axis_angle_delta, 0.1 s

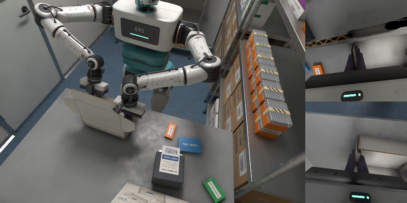R 474 -111 19, 38 1 -92, -3 100 0, 9. L 511 111 46, 14 0 -99, 2 -100 0, 5. Base. Camera 906 330 786, -62 -18 -77, -36 93 7

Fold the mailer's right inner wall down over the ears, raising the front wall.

right position: -0.1 -0.2 -0.3; rotation: -0.32 0.89 -0.34 0.5; gripper: 0.0
left position: 0.1 -0.1 0.0; rotation: 0.00 0.00 -1.00 0.5; gripper: 3.2
base: 0.0 0.0 0.0
